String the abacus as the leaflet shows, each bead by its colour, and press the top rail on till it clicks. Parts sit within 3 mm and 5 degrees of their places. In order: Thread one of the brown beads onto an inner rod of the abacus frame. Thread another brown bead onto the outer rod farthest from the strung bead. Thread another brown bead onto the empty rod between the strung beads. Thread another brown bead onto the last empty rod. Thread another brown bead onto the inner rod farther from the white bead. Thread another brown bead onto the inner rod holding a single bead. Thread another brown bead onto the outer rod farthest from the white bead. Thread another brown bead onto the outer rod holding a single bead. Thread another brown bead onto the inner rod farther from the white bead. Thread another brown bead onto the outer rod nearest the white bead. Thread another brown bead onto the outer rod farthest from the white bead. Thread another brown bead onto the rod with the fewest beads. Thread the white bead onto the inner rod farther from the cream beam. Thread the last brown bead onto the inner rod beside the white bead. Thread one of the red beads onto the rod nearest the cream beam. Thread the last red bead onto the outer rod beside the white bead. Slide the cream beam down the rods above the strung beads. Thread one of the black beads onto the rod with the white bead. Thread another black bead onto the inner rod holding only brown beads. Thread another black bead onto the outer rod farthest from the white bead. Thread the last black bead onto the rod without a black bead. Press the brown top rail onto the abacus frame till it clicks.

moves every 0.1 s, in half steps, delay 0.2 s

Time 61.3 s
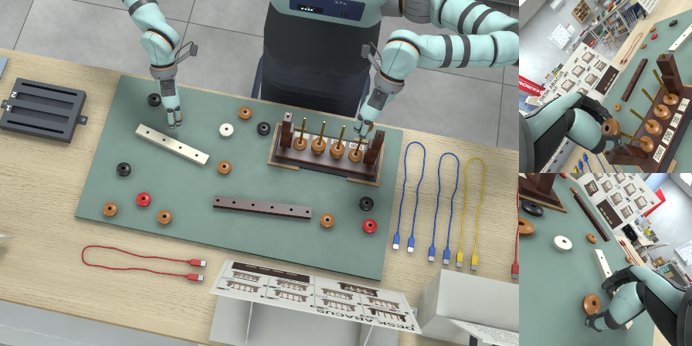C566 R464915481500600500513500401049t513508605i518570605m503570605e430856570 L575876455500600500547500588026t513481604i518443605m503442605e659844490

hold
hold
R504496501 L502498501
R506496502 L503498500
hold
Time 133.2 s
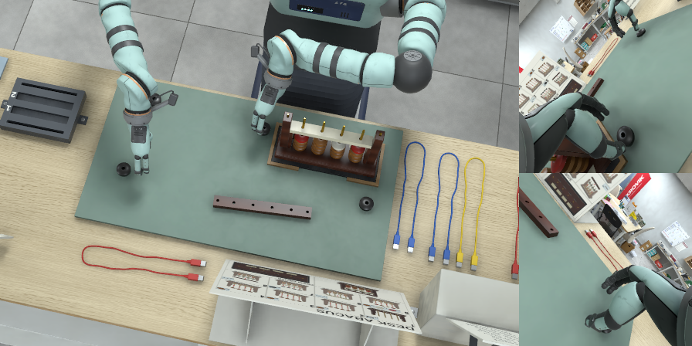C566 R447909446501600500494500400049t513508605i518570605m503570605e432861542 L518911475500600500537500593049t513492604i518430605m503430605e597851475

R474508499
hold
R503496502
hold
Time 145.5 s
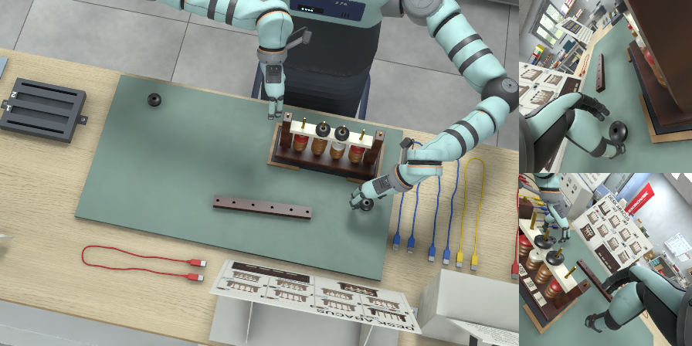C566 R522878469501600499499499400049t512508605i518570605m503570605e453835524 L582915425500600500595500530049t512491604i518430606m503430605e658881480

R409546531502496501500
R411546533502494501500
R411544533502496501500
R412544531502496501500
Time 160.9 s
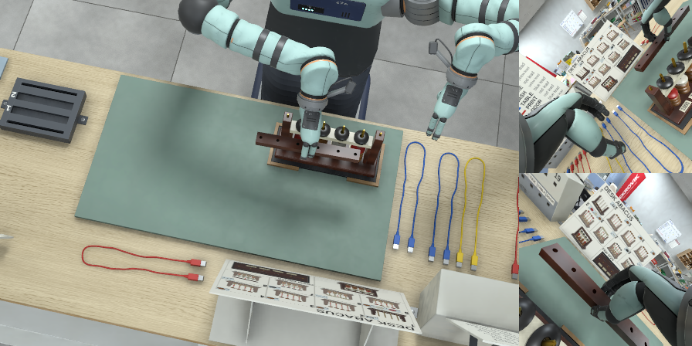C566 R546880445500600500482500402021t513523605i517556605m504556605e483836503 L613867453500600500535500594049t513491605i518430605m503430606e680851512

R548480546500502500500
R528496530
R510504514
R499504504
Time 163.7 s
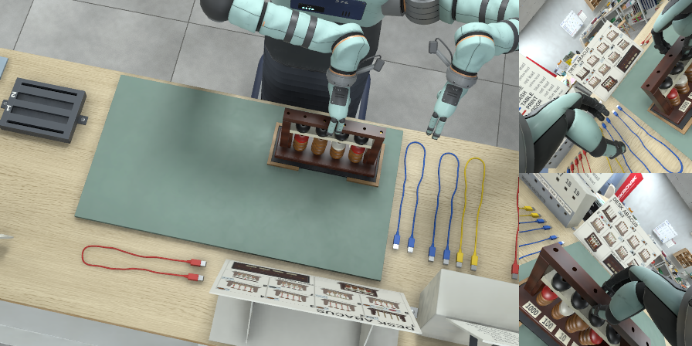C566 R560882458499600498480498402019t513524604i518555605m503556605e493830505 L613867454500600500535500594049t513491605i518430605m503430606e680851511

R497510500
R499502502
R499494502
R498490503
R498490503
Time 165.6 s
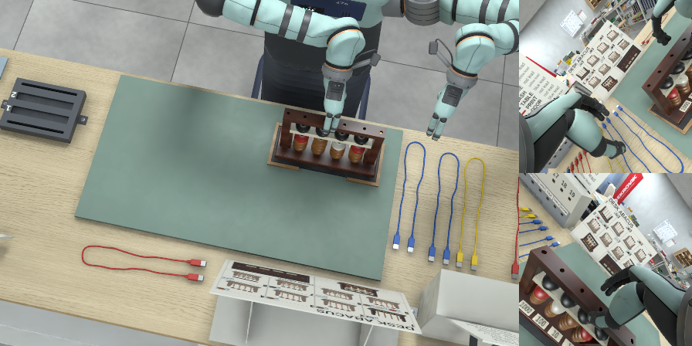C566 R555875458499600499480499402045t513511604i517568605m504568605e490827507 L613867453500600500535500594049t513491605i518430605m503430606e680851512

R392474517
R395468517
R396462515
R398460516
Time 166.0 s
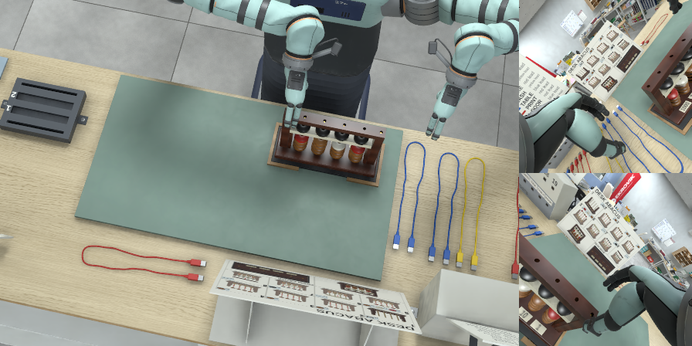C566 R532870462500600499480499402062t513502605i517577605m504576605e471827515 L613867453500600500535500594049t513491605i518430605m503430606e680851512

R402460514
R418466513
R437474509
R467484506
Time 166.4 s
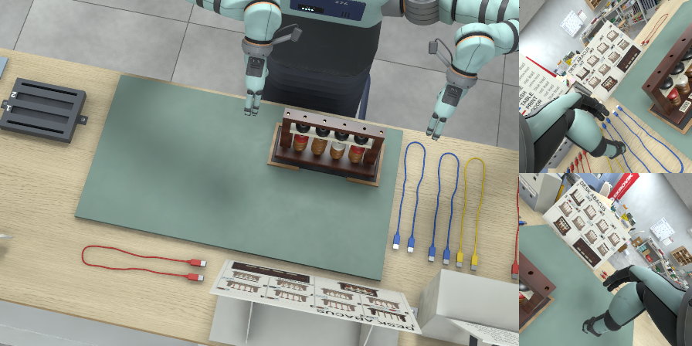C566 R511862464500600499480499402062t513502605i517577605m504576605e455830527 L613867453500600500535500594049t513491605i518430605m503430606e680851512

R490492503
hold
hold
hold
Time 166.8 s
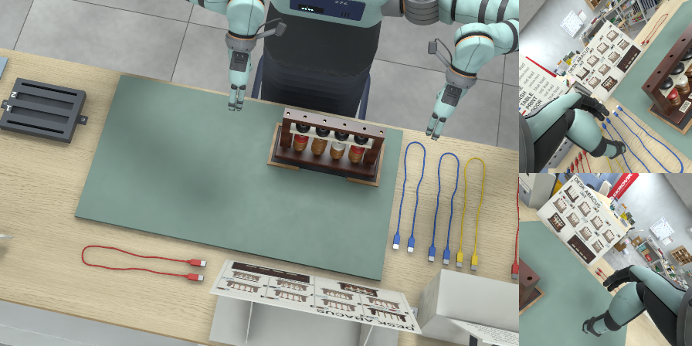C566 R505860465499600499480499402062t513502605i517577605m504576605e450832532 L613867453500600500535500594049t513491605i518430605m503430606e680851512

R498498503
hold
hold
hold
hold
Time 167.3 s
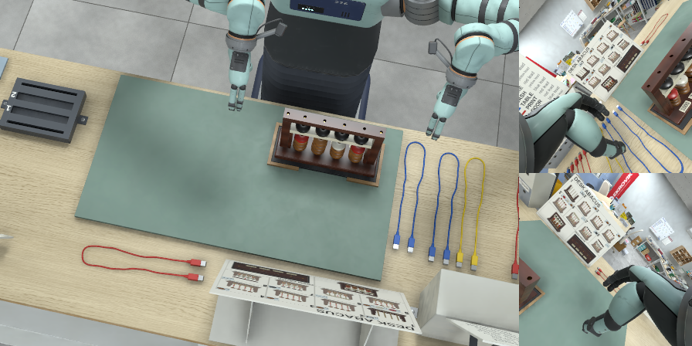C566 R505860465499600499480499402062t513502605i517577605m504576605e450832532 L613867453500600500535500594049t513491605i518430605m503430606e680851512

hold
hold
hold
hold
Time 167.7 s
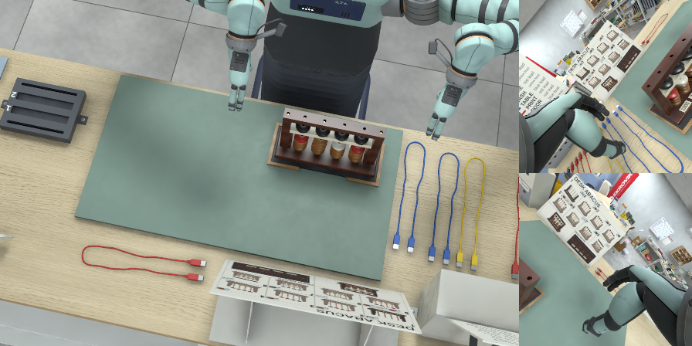C566 R505860465499600499480499402062t513502605i517577605m504576605e450832532 L613867453500600500535500594049t513491605i518430605m503430606e680851512

hold
hold
hold
hold
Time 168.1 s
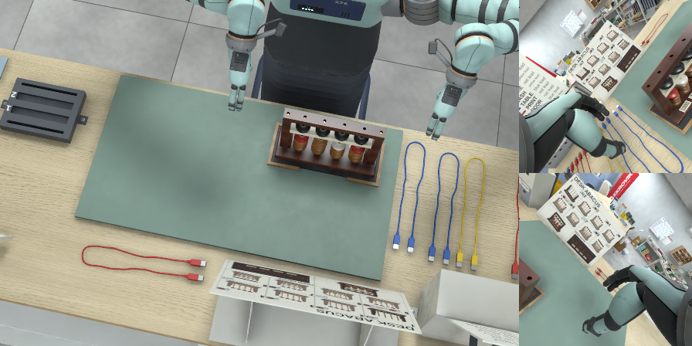C566 R505860465499600499480499402062t513502605i517577605m504576605e450832532 L613867453500600500535500594049t513491605i518430605m503430606e680851512

done
